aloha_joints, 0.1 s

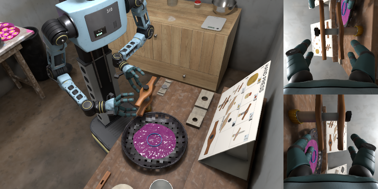R joints -26 9 3 108 106 -50 -101, 417 -119 920, 66 75 0, 0 0 100, 98, tips 19 -57 131, 19 57 131, -19 57 131, -19 -56 132. L joints -8 25 -75 116 -85 -70 88, 333 9 932, 99 -10 -11, -11 1 -99, 98, tips 19 57 131, 19 -57 131, -19 -57 131, -19 57 132. Torso joints 757. Base. Camera 1025 -522 1745, -55 42 -72, 67 74 -8
[-0.135, 0.436, -1.301, 2.018, -1.475, -1.223, 1.537, 0.88, 0.019, 0.057, 0.131, 0.019, -0.057, 0.131, -0.019, -0.057, 0.131, -0.019, 0.057, 0.132, -0.458, 0.155, 0.051, 1.883, 1.857, -0.864, -1.759, 0.87, 0.019, -0.057, 0.131, 0.019, 0.057, 0.131, -0.019, 0.057, 0.131, -0.019, -0.056, 0.132, 0.757, 0.000, 0.000, 0.000]

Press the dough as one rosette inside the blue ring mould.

[-0.139, 0.312, -1.280, 1.828, -1.628, -1.386, 1.653, 0.88, 0.019, 0.057, 0.131, 0.019, -0.058, 0.131, -0.019, -0.057, 0.131, -0.019, 0.056, 0.131, -0.459, 0.155, 0.051, 1.884, 1.857, -0.864, -1.758, 0.88, 0.019, -0.057, 0.131, 0.019, 0.058, 0.131, -0.019, 0.057, 0.131, -0.019, -0.057, 0.131, 0.757, 0.000, 0.000, 0.000]
